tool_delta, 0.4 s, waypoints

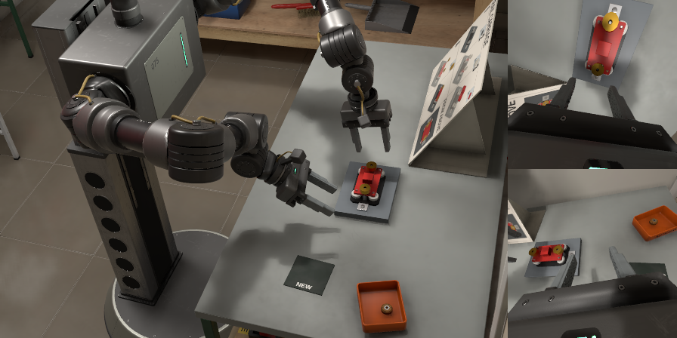R 50 1148 1121, 80 59 -14, -16 -1 -99, 60. L 169 1167 1310, 16 98 -10, -94 18 30, 60. Base. Camera 1268, -7 68 73, 99 10 0

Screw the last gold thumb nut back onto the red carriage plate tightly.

R500500500500500500500 L458504489533520434500 B500500500
